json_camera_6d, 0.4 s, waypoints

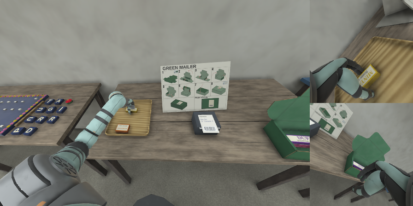R 513 216 304, 15 64 76, 55 -69 47, 22, tips 13 22 104, 18 57 105, 4 57 105. L -162 46 786, 7 73 68, -13 68 -72, 53, tips 13 -6 105, 18 -72 106, 3 -72 105. Base. Head 31 36. Camera 1358, -7 -73 -68
{"right": {"position": [0.513, 0.216, 0.304], "rotation": [-0.825, -0.341, 0.451, 0.545, -0.693, 0.472], "gripper": 0.022, "thumb": [0.013, 0.022, 0.104], "index": [0.018, 0.057, 0.105], "middle": [0.004, 0.057, 0.105]}, "left": {"position": [-0.162, 0.046, 0.786], "rotation": [0.989, 0.038, -0.140, -0.128, 0.684, -0.718], "gripper": 0.053, "thumb": [0.013, -0.006, 0.105], "index": [0.018, -0.072, 0.106], "middle": [0.003, -0.072, 0.105]}, "base": [0.000, 0.000, 0.000], "head": [0.541, 0.629]}

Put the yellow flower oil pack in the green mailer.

{"right": {"position": [0.514, 0.217, 0.304], "rotation": [-0.828, -0.337, 0.449, 0.540, -0.695, 0.475], "gripper": 0.022, "thumb": [0.013, 0.022, 0.104], "index": [0.018, 0.056, 0.105], "middle": [0.004, 0.057, 0.105]}, "left": {"position": [-0.162, 0.046, 0.786], "rotation": [0.990, 0.037, -0.140, -0.127, 0.684, -0.718], "gripper": 0.048, "thumb": [0.013, -0.010, 0.105], "index": [0.018, -0.068, 0.106], "middle": [0.003, -0.067, 0.105]}, "base": [0.000, 0.000, 0.001], "head": [0.541, 0.629]}
